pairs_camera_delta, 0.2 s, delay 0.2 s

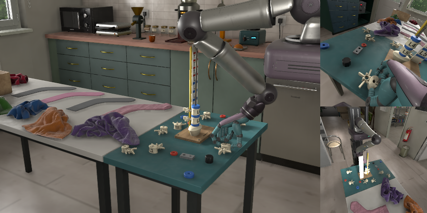R 233 148 1284, -12 99 0, -90 -11 41, 21, tips 16 22 107, 17 72 108, 6 43 75, -10 40 66, -21 39 60. Base. Camera 561, -1 -95 -32

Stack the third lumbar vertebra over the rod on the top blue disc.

position x=+0 y=+3 z=+1 rotation rx=+0.0 ry=+0.1 rz=+0.0 grip=-2 thumb thumb_x=+0 thumb_y=+2 thumb_z=-2 index index_x=+1 index_y=-6 index_z=-2 middle middle_x=+0 middle_y=+0 middle_z=-2 ring ring_x=+0 ring_y=+0 ring_z=-2 little little_x=+0 little_y=+0 little_z=-2 | base forward=+0 left=+0 turn_left=+0.0
